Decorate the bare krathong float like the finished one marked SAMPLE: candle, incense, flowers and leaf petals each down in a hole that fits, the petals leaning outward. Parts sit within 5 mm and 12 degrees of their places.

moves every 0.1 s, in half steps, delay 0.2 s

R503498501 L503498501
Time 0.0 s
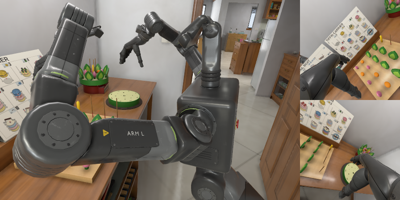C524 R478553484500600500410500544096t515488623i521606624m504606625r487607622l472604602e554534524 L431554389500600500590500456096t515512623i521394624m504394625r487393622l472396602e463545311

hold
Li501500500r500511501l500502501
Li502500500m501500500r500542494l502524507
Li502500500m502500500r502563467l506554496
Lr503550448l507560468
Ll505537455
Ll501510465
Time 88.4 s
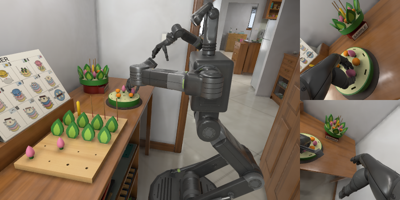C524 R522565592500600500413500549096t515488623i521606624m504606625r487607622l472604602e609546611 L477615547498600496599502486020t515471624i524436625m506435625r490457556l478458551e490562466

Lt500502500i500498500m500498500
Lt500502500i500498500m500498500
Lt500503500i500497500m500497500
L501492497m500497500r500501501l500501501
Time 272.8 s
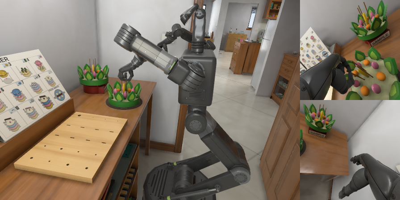C524 R525565615500600500419500559096t515488623i521606624m504606625r487607622l472604602e614547624 L463596537492600499600508501000t518462606i519447608m506455563r490458556l478459551e475521466

Lt500502500i500498500r500501500
Lt500502499i500498499
Lt500503500i500497500r500499500
Lt500504500i500497500
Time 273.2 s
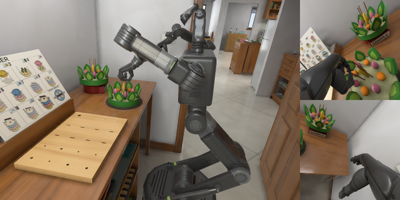C524 R525565615500600500419500559096t515488623i521606624m504606625r487607622l472604602e614547624 L463596537492600499600508501000t518464606i519446608m506455563r490459556l478459551e475521466

L499492498t500502500i499495500m500501505r500502502l500500503
L501464497m500502507r500501506l500501503e510478493
L500434493t500501501i499496500m500501507r500501505l501502506e515464483
L498414472t500507501i499492500m500500506l500501503e516456458
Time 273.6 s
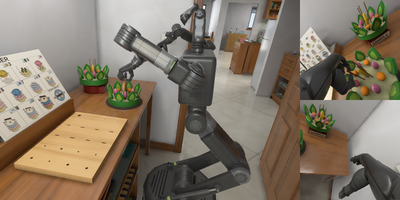C524 R525565615500600500419500559096t515488623i521606624m504606625r487607622l472604602e614547624 L463594537492600499600508501004t518467606i518440608m506457568r490460559l478459553e476520465

L497414445t499512501i499487500m500500502r500500502l500500503e512456432
L493432413t498512501i498486500m500500502r500500502l500500502e507466406
L494452396t498509501m500500502r500500502e507474392
L492472397t498505500r500500502l500500502
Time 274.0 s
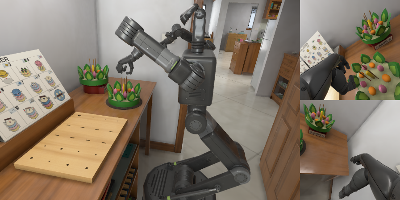C524 R525565615499600500419500559096t515488623i521606624m504606625r487607622l472604602e614547624 L463579530492600499600508501018t517476607i517430608m506457572r490460562l478460557e478511452

L494480415r500500502
L496490450t500501499r500500502l501500501
L498494482500500500500
Lt501500500
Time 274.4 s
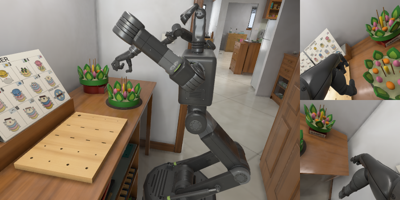C524 R525565614500600500419500559096t515488623i521606624m504606625r487607622l472604602e614547623 L462573511492600499600508501028t515483607i516423608m506457574r490460565l478460559e479510435

hold
hold
hold
hold
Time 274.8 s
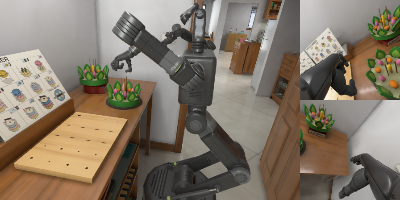C524 R525565615499600500419500559096t515488623i521606624m504606625r487607622l472604602e614547623 L462573511492600499600508501028t516483607i516423608m506457574r490460566l479460559e479510435

hold
hold
hold
hold
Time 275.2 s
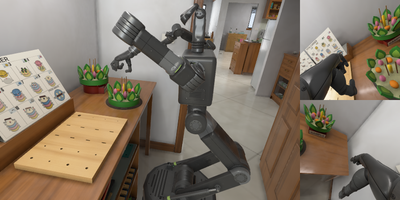C524 R525565614499600500419500559096t515488623i521606624m504606625r487607622l472604602e614547623 L462573511492600499600508501028t516483607i516423608m506457574r490460566l479460559e479510435

hold
hold
hold
hold
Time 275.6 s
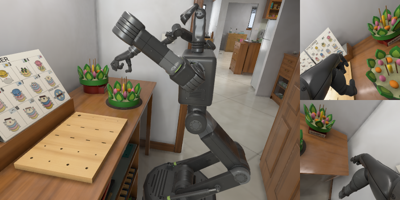C524 R525565615499600500419500559096t515488623i521606624m504606625r487607622l472604602e614547623 L462573511492600499600508501028t516483607i516423608m506457574r490460566l479460559e479510435

hold
hold
hold
hold
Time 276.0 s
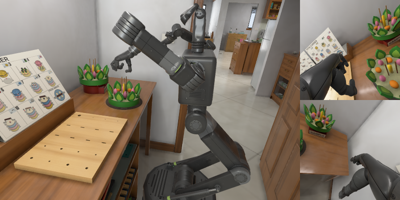C524 R525565615499600500419500559096t515488623i521606624m504606625r487607622l472604602e614547623 L462573511492600499600508501028t516483607i516423608m506457574r490460566l479460559e479510435

done
